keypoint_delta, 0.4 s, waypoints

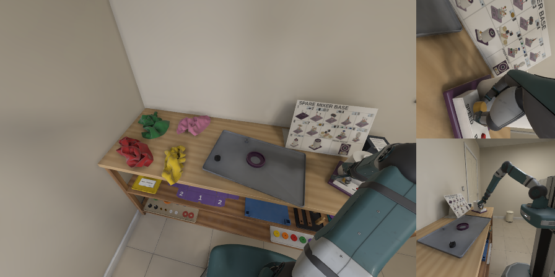R 687 712 415, 36 92 -14, 38 -1 92, 8, tips 15 30 124, 15 61 125, 7 45 63. Base. Camera 780, 0 71 70, 100 0 0

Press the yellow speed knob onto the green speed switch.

R499508499504500508498500493t505541479i508461477m500500500 B500500500
